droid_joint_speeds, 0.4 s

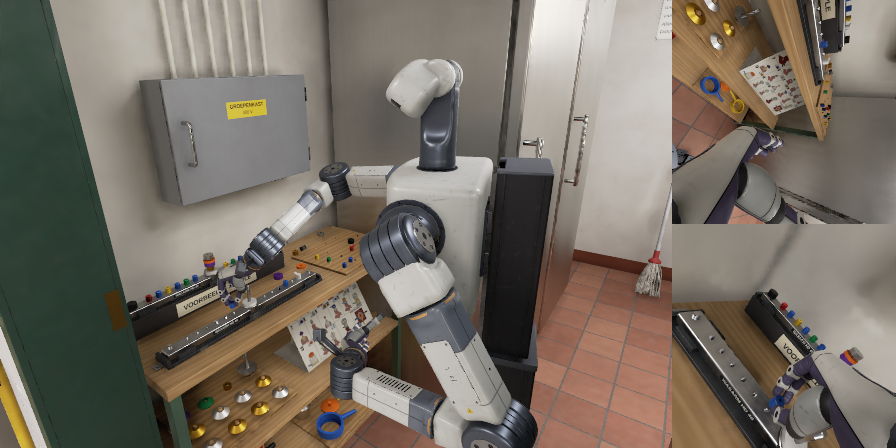R joints 86 16 -108 92 -142 66 -87, 609 14 76, 12 0 -99, 99 6 12, 8, tips 15 34 124, 24 58 126, 6 56 126, -10 43 56, -22 42 50. L joints -36 7 -14 122 77 -64 45, 215 -46 53, -29 -92 26, -64 38 66, 96, tips 15 12 123, 21 -106 124, 4 -106 125, -13 -107 122, -28 -104 102. Torso joints 693. Base. Camera -86 813 662, 38 -86 -34, -92 -39 -4

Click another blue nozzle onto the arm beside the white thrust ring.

[-0.08, 0.00, -0.05, -0.04, -0.10, -0.06, 0.03, 1.00, 0.004, 0.012, -0.003, -0.002, -0.006, -0.001, 0.000, -0.007, -0.004, 0.000, 0.000, 0.000, 0.000, 0.000, 0.000, 0.00, 0.00, 0.00, 0.00, 0.00, 0.00, 0.00, 0.00, 0.000, 0.000, 0.000, 0.000, 0.000, 0.000, 0.000, 0.000, 0.000, 0.000, 0.000, 0.000, 0.000, 0.000, 0.000, 0.000, 0.000, 0.000, 0.000]
